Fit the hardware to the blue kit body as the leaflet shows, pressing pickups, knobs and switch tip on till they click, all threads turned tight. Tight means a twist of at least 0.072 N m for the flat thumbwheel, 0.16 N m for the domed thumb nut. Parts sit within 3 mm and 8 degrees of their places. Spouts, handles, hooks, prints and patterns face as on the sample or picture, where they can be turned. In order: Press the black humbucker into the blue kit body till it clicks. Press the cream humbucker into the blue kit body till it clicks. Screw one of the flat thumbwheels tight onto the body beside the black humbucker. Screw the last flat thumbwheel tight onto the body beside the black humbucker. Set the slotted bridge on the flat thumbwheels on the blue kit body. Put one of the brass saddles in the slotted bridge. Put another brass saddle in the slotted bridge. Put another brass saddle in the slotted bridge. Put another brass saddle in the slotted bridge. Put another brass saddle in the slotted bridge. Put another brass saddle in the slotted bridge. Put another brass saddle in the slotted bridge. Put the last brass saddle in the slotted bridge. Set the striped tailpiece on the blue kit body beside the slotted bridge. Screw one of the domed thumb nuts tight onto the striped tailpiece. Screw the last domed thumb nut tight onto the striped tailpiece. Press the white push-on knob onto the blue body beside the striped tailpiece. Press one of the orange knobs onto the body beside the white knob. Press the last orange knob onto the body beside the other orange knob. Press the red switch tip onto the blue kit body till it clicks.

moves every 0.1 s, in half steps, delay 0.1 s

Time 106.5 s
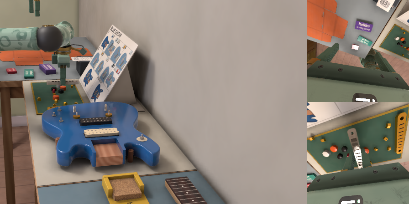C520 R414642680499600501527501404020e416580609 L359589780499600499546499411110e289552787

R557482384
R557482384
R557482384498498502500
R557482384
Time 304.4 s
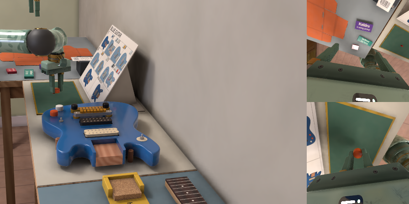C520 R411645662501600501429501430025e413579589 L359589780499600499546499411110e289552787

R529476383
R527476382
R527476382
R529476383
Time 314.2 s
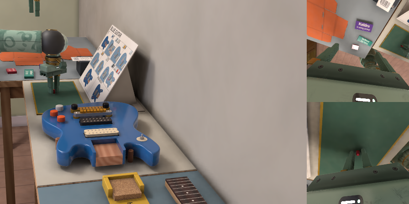C520 R401657693500600500441500419021e415586623 L359589780499600499546500411110e289552787

hold
R498498500500500500500
hold
hold
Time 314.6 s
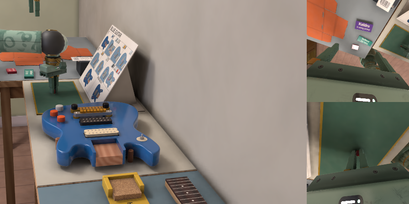C520 R401657693501600501441501419010e415586622 L359589780499600499546500411110e289552787

hold
R500486498
R502472496e500476496
R518458484
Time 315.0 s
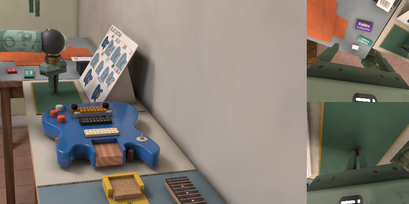C520 R401655693501600501441501419010e415586622 L359589780499600499546500411110e289552787

R536452466
R561452442
R581460425
R592466414
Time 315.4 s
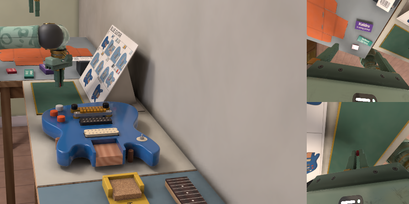C520 R411646684501600501441501419010e416579614 L359589780499600499546500411110e289552787

R595470412
R593472412
R595474412
R595472412
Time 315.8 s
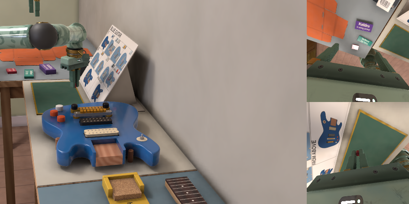C520 R430640667500600501441501419010e414576597 L359589780499600499546500411110e289552787

R595472412
R595472412
R597472412
R597472410
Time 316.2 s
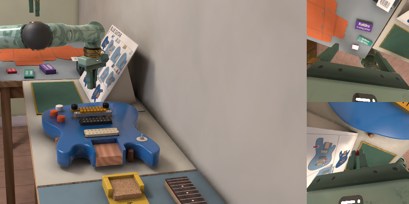C520 R453634646500600501441501419010e411573586 L359589780499600499546500411110e289552787

R597472412
R592476416
R585484421
R569500437
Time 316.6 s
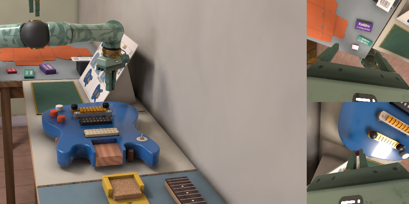C520 R470629631500600502441501419010e411572586 L359589780499600499546500411110e289552787

R549516455
R527522477
R509520493
hold
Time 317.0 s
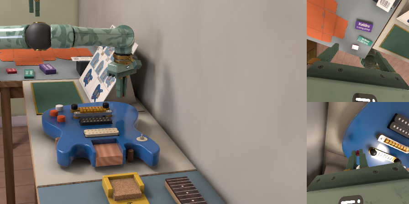C520 R479632623500600501441501419010e413575591 L359589780499600499546500411110e289552787

hold
R500500500
hold
hold
B499495500
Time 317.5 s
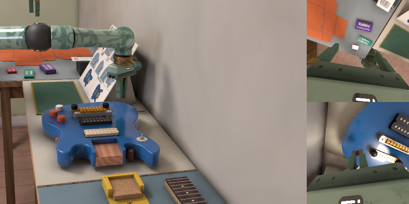C520 R479633623501600501441501419010e413576591 L359589780499600499546500411110e289552787

B498487500
B496477500
B495469500
B493461500
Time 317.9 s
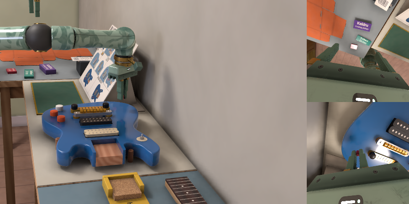C520 R481633617501600501441501419010e415576583 L361589774499600499546499411110e292552779

B492454500
B491449500
B491445500
B491443500
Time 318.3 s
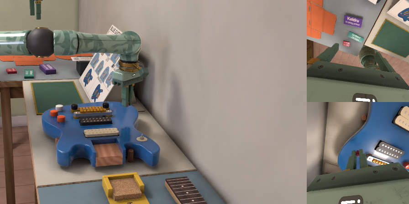C520 R486633601501600501441501419010e420576569 L366589758499600499546499411110e296552765

B491443501
B490445500
B491449500
B492454500
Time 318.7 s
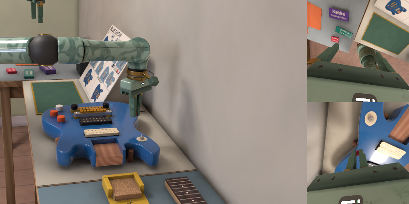C520 R495633575500600501441501419010e429576541 L374589732499600499546500411110e305552738

B493460500
B494467500
B496476500
B498485500
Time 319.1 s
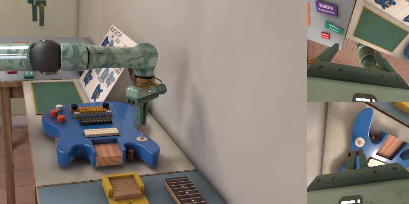C520 R499633561500600501441501419010e433576530 L379589718499600499546500411110e309552726

hold
hold
hold
hold
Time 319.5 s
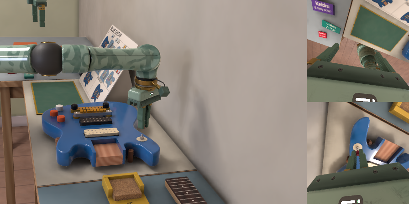C520 R500633558501600501441501419010e434576526 L380589715499600499546500411110e310552722

hold
hold
hold
hold
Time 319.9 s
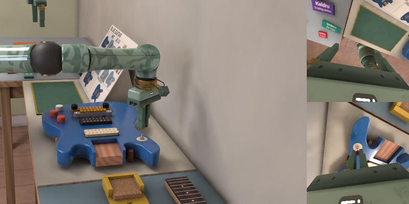C520 R500633558501600501441501419010e434576526 L380589715499600499546500411110e310552723

hold
hold
R498508502
R498518504
R498522504
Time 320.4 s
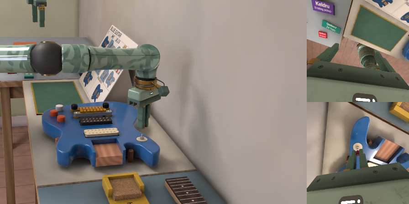C520 R500634558501600501441501419010e434576526 L380589715499600499546500411110e310552722

R498516502
R498508500
hold
R500500500
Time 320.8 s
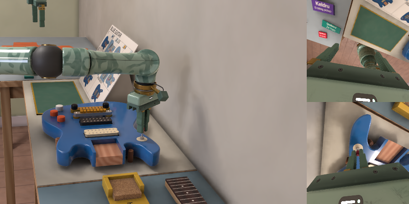C520 R500637559501600501441501419010e434578526 L380589715499600499546500411110e310552722

hold
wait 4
R498502500
R498506500
R498506498
